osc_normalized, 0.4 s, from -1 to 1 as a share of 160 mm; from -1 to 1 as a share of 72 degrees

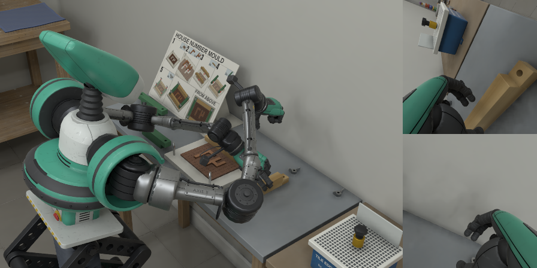R 617 -125 195, 15 25 -96, 99 -4 15, 42, tips 15 18 124, 24 75 126, 6 75 125, -10 40 66, -21 39 60. L 522 -220 53, 50 1 -87, -3 100 0, 44, tips 15 -18 124, 24 -76 125, 6 -77 125, -10 -40 66, -21 -39 60. Base. Camera -400 -1174 1089, 49 68 -55, 81 -59 0

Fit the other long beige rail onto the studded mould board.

[0.001, -0.002, 0.003, 0.000, 0.000, 0.000, 0.13, 0.000, 0.000, 0.000, 0.000, 0.000, 0.000, 0.000, 0.000, 0.000, 0.000, 0.000, 0.000, 0.000, 0.000, 0.000, 0.008, 0.005, -0.096, 0.000, 0.000, 0.000, 0.09, 0.000, 0.000, 0.000, 0.000, 0.000, 0.000, 0.000, 0.000, 0.000, 0.000, 0.000, 0.000, 0.000, 0.000, 0.000, 0.000, 0.000, 0.000]
